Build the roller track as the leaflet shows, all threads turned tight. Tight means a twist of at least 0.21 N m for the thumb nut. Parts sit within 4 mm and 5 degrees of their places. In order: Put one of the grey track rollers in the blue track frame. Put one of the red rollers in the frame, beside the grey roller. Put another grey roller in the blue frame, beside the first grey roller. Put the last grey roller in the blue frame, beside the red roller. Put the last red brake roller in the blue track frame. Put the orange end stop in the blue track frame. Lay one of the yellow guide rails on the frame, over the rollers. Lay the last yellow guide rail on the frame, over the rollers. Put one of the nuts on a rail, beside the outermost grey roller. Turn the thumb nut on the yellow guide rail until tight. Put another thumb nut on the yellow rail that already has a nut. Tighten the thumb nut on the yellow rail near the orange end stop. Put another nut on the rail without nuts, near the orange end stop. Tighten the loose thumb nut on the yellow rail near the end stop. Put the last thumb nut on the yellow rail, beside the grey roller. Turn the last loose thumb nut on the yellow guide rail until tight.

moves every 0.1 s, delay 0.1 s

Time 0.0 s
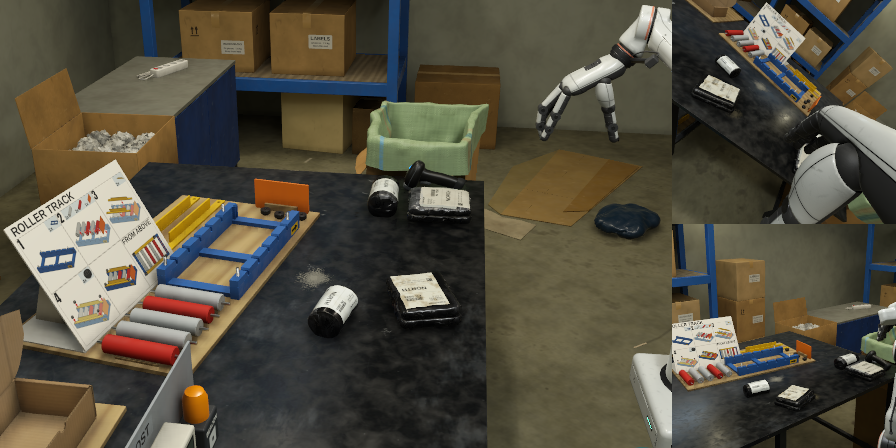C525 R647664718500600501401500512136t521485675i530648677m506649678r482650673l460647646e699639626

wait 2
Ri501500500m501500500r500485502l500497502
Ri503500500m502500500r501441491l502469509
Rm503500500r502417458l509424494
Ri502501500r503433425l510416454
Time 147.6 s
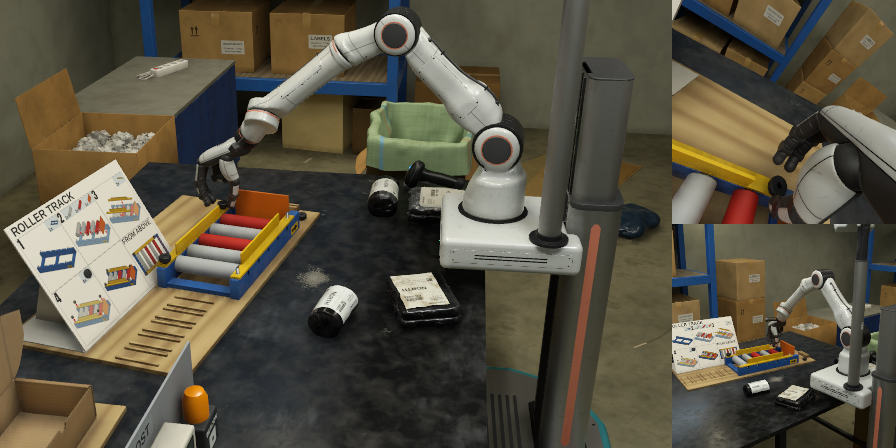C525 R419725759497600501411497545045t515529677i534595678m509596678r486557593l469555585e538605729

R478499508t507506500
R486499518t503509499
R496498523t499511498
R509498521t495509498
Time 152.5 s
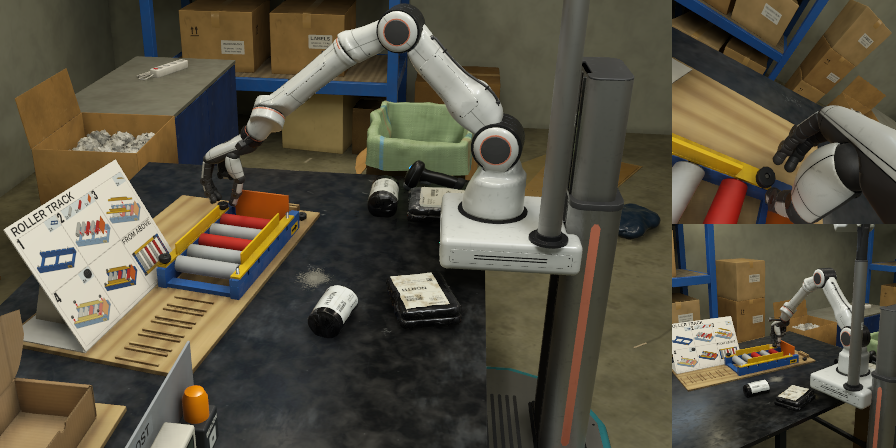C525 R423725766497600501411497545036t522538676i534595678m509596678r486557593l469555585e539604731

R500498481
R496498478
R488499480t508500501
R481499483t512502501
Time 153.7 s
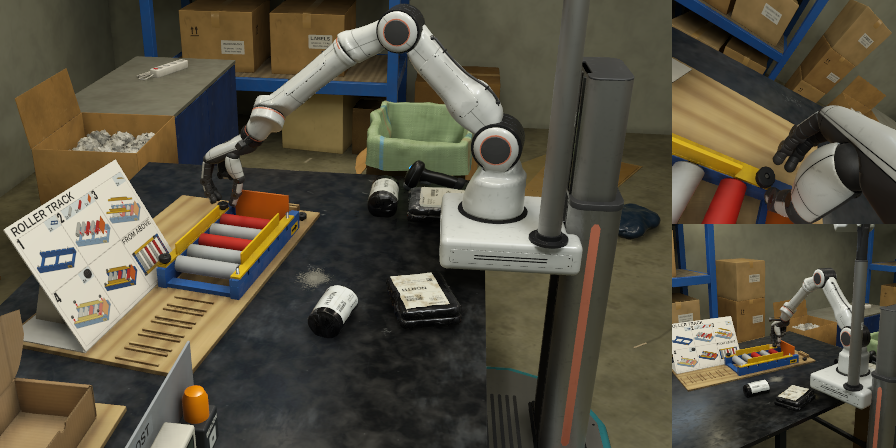C525 R422726766497600501411497545036t522538677i534595678m509596678r486557593l469555585e539604732

R500498481
R496498478
R488498481t506502500
R480498484t510504500
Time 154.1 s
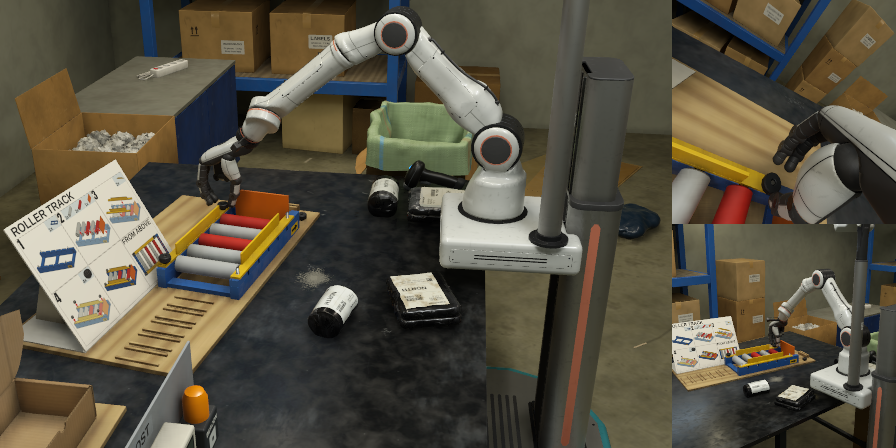C525 R421726762497600501411497545039t514535677i534595678m509596678r486557593l469555585e538605730

R488498488t511509499
R508497490t509513499
R525498502t502506499
R526498521t498500500
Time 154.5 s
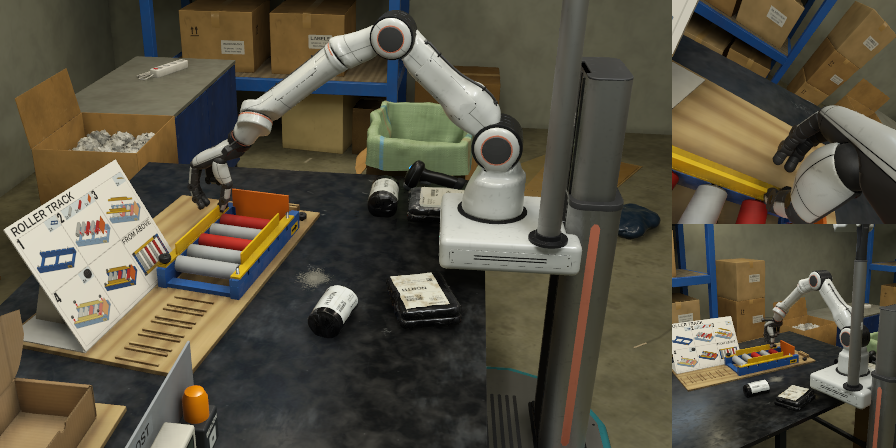C525 R418726756498600502411497545035t525539677i534595678m509596678r486557593l469555585e537605727

R513500531t496498500
R493500527
R486500517t498498500
R492499507
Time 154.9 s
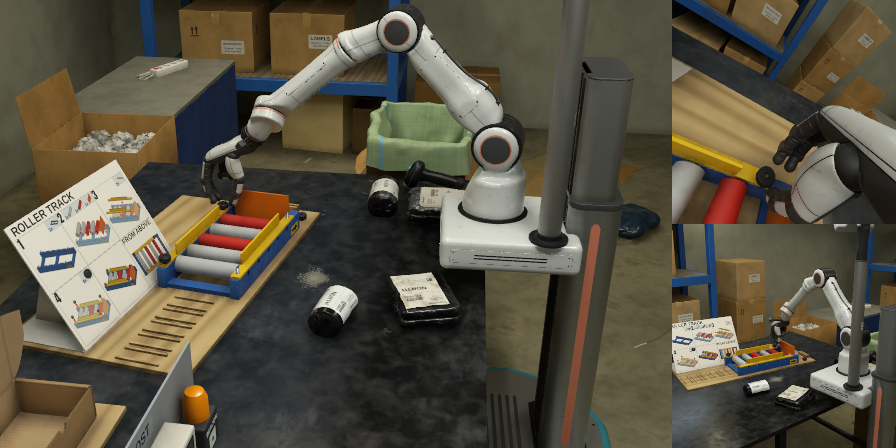C525 R422725766497600501411497545035t522539676i534595678m509596678r486557593l469555585e539604732

hold
hold
hold
R502498490
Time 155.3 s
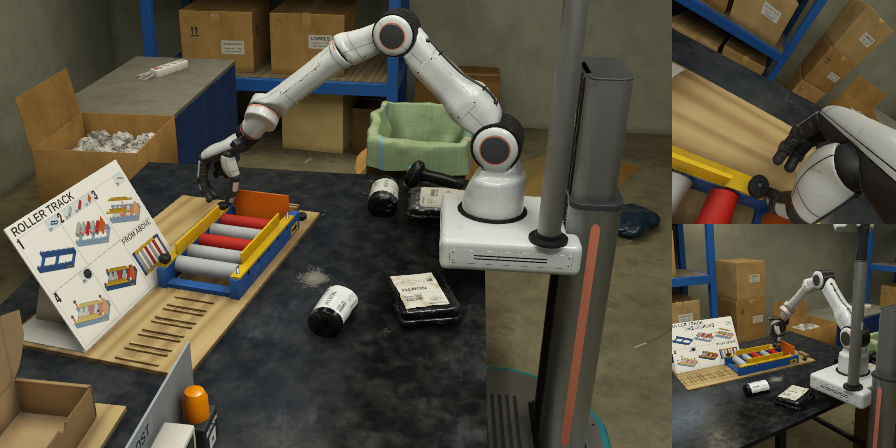C525 R420726768497600501411497545037t521537676i534595678m509596678r486557593l469555585e538606732

R502498481
R499498478
R493499479500500500500t507499501
R485500481t511500501
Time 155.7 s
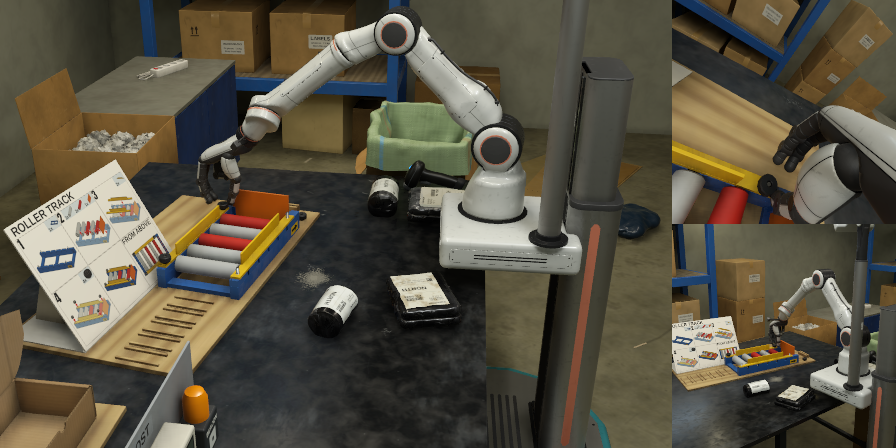C525 R421725763497600502411497545037t513537676i534595678m509596678r486557593l469555585e538605730

R482501485500499500500t516504501
R497502492499495501500t520509501
R516504497499492501500t524516501
R522505500499491501500t526517500
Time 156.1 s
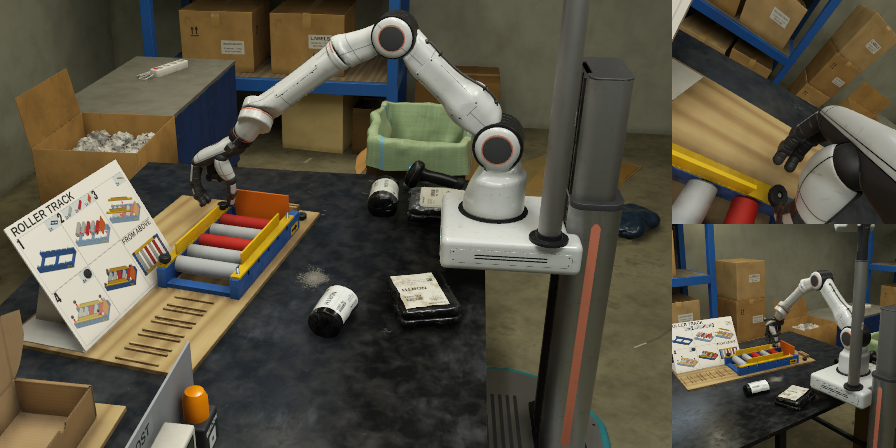C525 R418725759498600502409498541047t505527676i534595678m509596678r486557593l469555585e537606729

R513501503499490501500t514512498
R505499503499490500500t499500500
R501499501499490500500t492495501
R501500500499489499500t490494501
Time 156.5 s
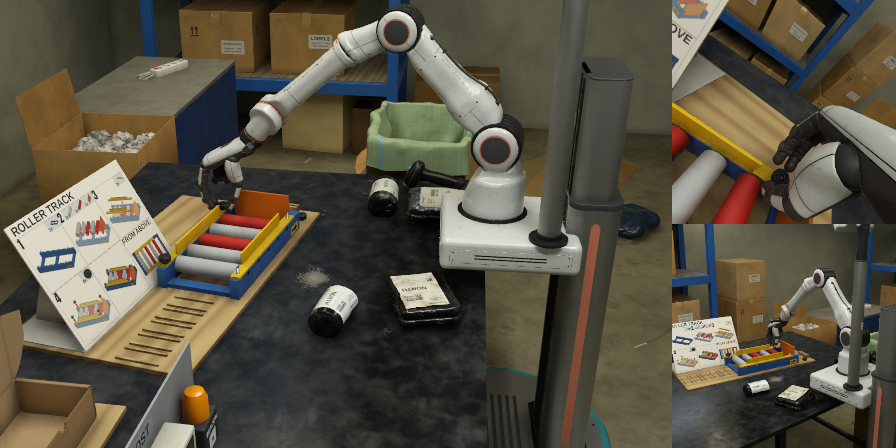C525 R423726759498600502404497526030t531544676i534595678m509596678r486557593l469555585e540603731

R501498500500488500500t495497500
R501498500499488500500
R501499500499485500500
R500499501499483499500
